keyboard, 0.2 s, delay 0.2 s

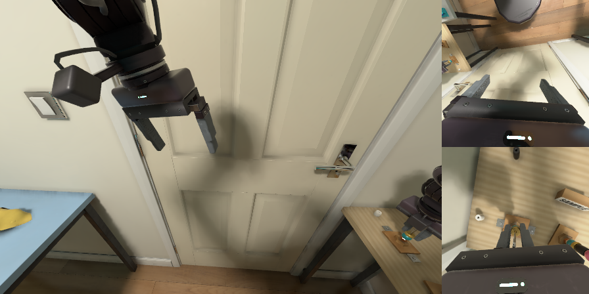R 617 486 253, 27 96 7, 25 0 -97, 20. L -71 144 238, 23 96 16, -93 17 32, 110. Base. Camera 550, 0 53 85, 100 0 0

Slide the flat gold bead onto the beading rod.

R> d1 r2 z15
